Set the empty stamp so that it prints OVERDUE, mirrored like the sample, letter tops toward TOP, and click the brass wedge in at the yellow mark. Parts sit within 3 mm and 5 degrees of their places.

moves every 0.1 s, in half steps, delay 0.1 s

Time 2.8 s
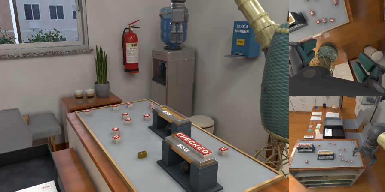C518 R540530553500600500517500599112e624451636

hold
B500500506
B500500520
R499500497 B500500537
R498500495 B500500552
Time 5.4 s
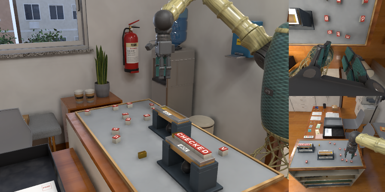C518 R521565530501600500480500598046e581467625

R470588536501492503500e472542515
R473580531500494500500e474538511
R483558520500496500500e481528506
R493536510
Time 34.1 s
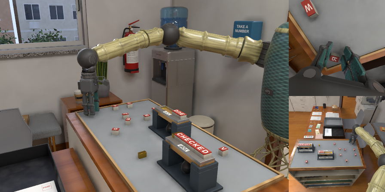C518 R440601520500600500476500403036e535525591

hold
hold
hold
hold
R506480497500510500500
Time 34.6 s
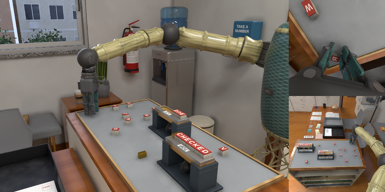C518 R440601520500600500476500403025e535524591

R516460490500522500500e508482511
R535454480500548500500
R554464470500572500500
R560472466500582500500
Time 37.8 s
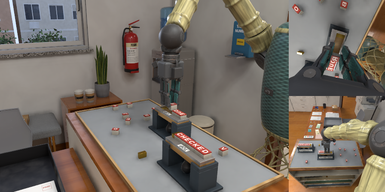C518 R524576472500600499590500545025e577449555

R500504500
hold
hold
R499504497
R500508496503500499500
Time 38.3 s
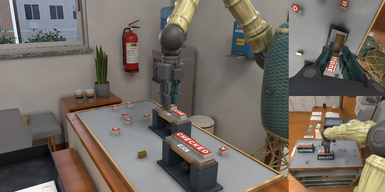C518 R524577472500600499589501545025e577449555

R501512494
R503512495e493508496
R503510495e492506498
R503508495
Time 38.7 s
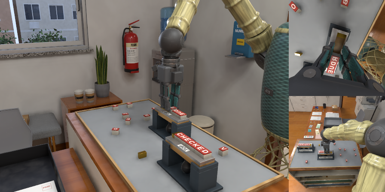C518 R524579471500600501589500545025e576451553

R503506495
R504506497
hold
hold
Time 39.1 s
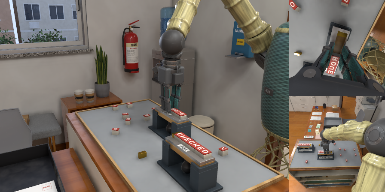C518 R524580470500600500590500545025e575451552

R500504500500498500512
hold
R500504500503500499500
hold
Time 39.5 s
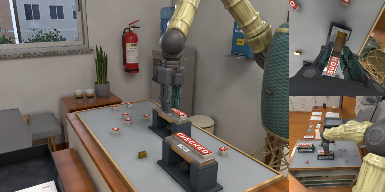C518 R524580471500600499589501545037e575451553

R500488500
R499468502500498500500
R478464516500482500500
R444478534500458500500e463528562
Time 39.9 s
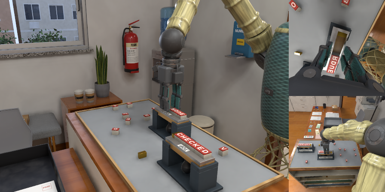C518 R523576471500600500588500547037e575450555

R418500550500442500509e440552577
R407518558500436500500
R412530553500436500500
R418540550500440500500e441572553
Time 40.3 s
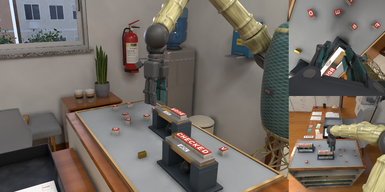C518 R508576480500600500565500576046e566459567

R424552546500446500500e447572547
R433558542500452500500e454566532
R454550528499464502500e468550519
R475536514501480503500e479532510
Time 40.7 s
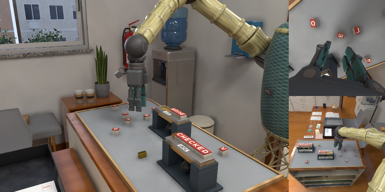C518 R490588492501600500525500597046e552477578

R491522504501492503500
R497512501
R501508498500500500500
hold
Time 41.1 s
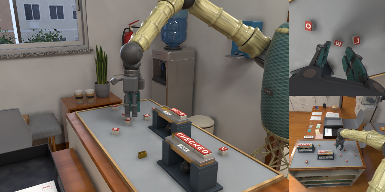C518 R488593493500600500519500598046e551480579

R501502498
hold
hold
hold
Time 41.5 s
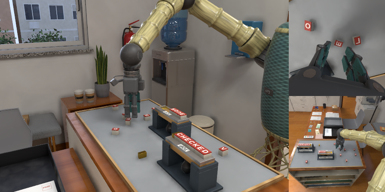C518 R488593493500600500519500598046e551480578

R500512500500500500491
R500526500
R500532500
R500530500
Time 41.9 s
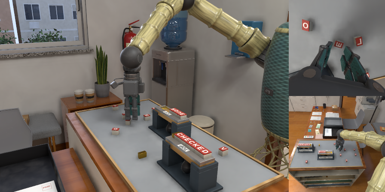C518 R488598493500600500519500598037e549482577

R502520501
R502510501
R500502500
hold
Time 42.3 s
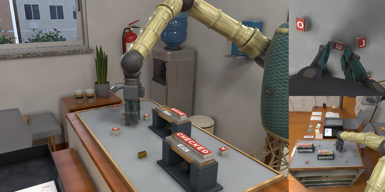C518 R488601493500600500519500598037e549483577

R501500498500500500463
hold
hold
hold
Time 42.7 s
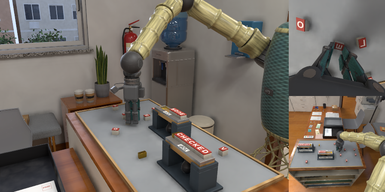C518 R488601493500600500519500598025e549483576

hold
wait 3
R503478499500494500500e504494509
R509454496500482500500e511486517
R523440490500456500500e514486525
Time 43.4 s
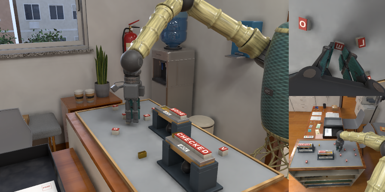C518 R489596492500600500513500599025e550481578

R536438483500432500500e512490529
R540444480500422500500e508494529
R540450480500420500500e504500527
R541454481501418498500e501504523
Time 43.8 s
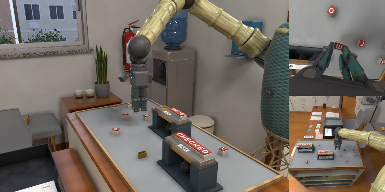C518 R496585489499600500466500594025e552479583

R539458482501420498500e501506521
R541466481501420498500e498508517
R542472479500418500500e496512516
R540476480500420500500e494514515
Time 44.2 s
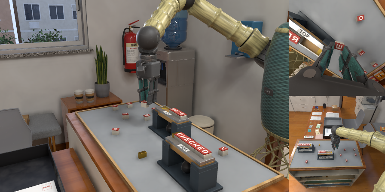C518 R506576484499600500414499551025e552481589

R540480480500418500500e493516510
R541482478501418498500e492518507
R541486481501420498500e490518506
R539488482500426500500e491516504
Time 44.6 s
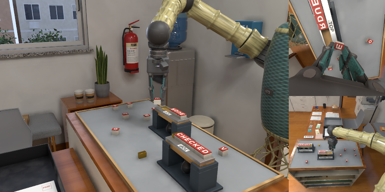C518 R515572480499600500400499491025e550484591

R532490485500434500500e493514505
R522498489501454498500
R513506493499474497500
R506518497498488499500
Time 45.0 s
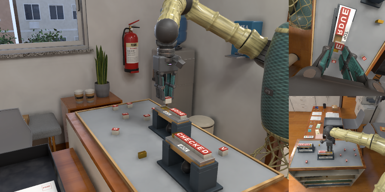C518 R520571478500600500410500456025e549487591

R503524499
R500522500
R500516500
R500508500
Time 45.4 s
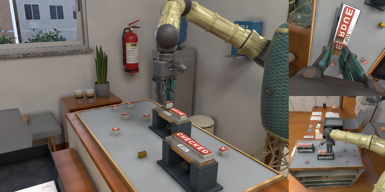C518 R520576478500600500411500455025e548488591

R500504500
hold
hold
hold
R504504497
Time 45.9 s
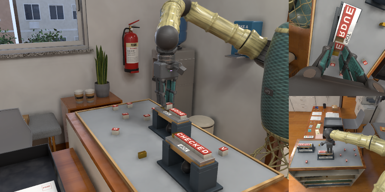C518 R520576478500600500411500455025e548489591

R505508496e494508495
R504512493503500499500e493508492
R505512491e495506488
R506510489500500500500
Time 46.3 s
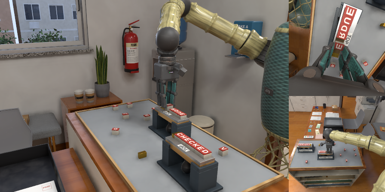C518 R521578477500600501411500455025e546490589

R506508489
R504506493
hold
R501502498
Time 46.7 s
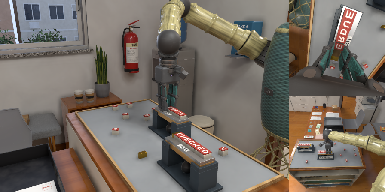C518 R522580475500600500411500455025e546490588

R501502498
hold
hold
R501502498500500500512
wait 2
